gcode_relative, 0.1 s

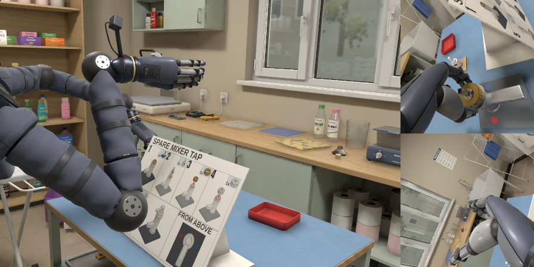R 522 -143 504, 79 60 10, 61 -78 -17, 96, tips 15 -12 123, 21 106 124, 4 106 125, -13 107 122, -28 104 102. L 559 196 147, 0 0 -100, -51 86 0, 43, tips 14 -17 124, 24 -75 126, 6 -75 125, -9 -40 60, -21 -40 54. Base. Camera 66 -1023 527, 50 84 -21, 86 -50 3

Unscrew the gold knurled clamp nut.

T2 G91 G1 X0.0 Y0.0 Z0.0 A0.0 B0.1 C6.9 S28.2
T2 M100 (thumb) 0.0 4.2 2.0
T2 M100 (index) 0.8 -2.1 1.0
T2 M100 (middle) 0.5 -2.2 1.2
